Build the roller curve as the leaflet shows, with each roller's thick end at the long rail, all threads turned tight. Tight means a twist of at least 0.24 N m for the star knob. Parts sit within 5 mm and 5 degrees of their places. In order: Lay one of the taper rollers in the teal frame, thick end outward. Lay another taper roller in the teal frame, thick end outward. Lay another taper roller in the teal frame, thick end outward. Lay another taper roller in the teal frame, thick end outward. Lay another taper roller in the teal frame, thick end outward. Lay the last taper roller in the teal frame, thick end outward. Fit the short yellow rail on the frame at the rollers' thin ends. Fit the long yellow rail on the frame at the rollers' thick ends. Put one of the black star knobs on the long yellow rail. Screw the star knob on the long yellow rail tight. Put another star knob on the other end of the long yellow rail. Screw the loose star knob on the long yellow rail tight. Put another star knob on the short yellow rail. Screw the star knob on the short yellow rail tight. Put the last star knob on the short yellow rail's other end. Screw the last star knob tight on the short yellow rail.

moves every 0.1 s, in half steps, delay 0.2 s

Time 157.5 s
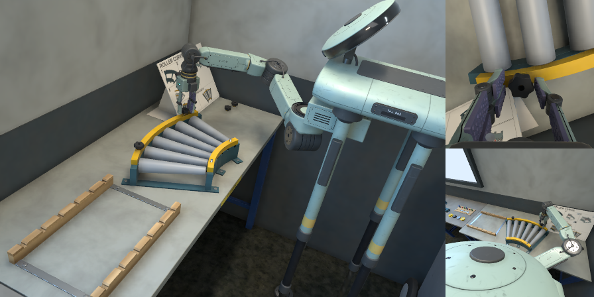C532 R490694629500600500436500423044e578648643

R500498500500378500500e500500500
R500500500500378500500e502492499
R500500500500380500500
R500502500500378500500
R500500500500376500500e502494499
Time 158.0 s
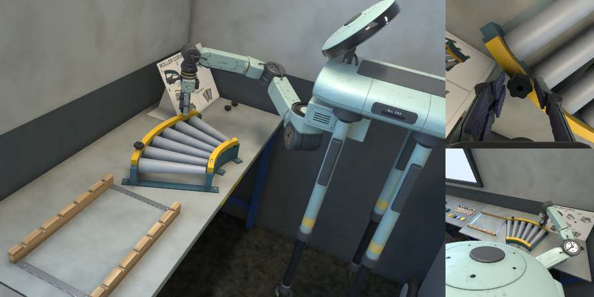C532 R489694629500600500537500407044e577650644

R500500500500376500500
R502498501500376500500
R500502500500378500500e499508502
R500502500500376500500e505486497
R500498500500378500500
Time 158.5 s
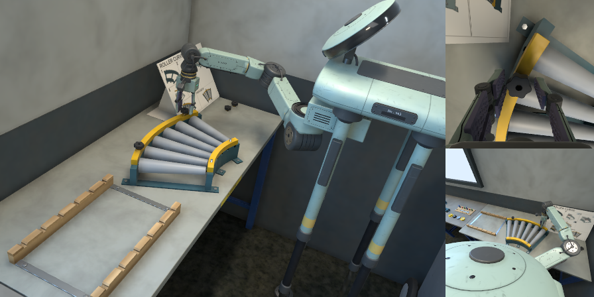C532 R489694629500600500599500490044e577651644

R500498500500376500500
R500500500500386500480e499508502
R500502500500426500500
R500500500500470500500
hold
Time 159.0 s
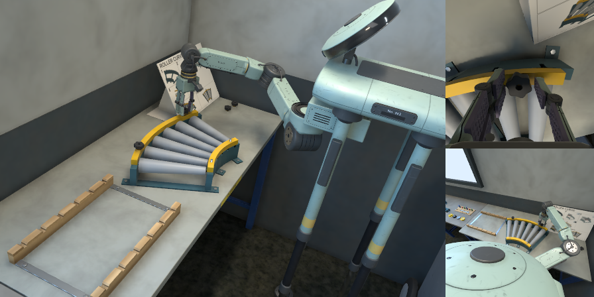C532 R489694629500600500557500582038e577650644

hold
hold
R500500500500508500500
R500500500500548500500
R500500500500594500500
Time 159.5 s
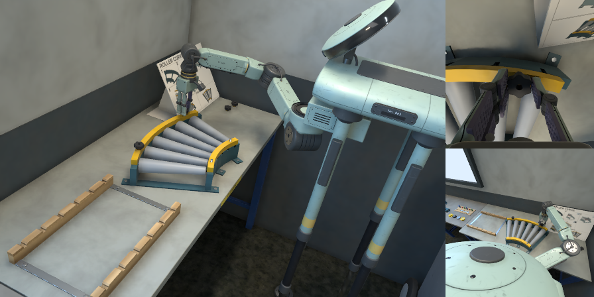C532 R489694629500600500557500582034e577650644

R499500502500618500500e508470494
R499500502500622500500
R501500502500626500500
R501500502500626500500
R501500502500624500500
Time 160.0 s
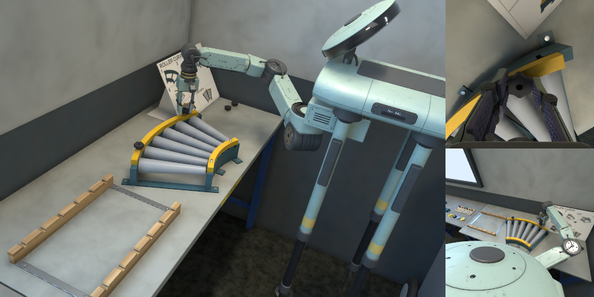C532 R489694629500600500599500512034e578644642

R501500502500624500500
R501500502501624498500e502482494
R503500503501626498500e501496498
R503500503501626498500
R503500503501624498500e502502501
